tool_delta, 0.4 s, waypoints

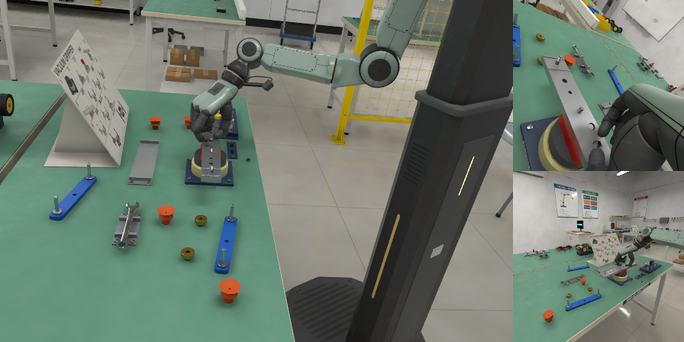R -67 545 1134, -4 100 -3, -74 -5 -67, 9, tips 22 36 128, 24 76 130, 8 52 89, -13 48 80. Base. Camera 1432, 6 48 87, 99 -11 0

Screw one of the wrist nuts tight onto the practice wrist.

R501501499500504440501t500500500i500500500m500500500r500500500 B500500500
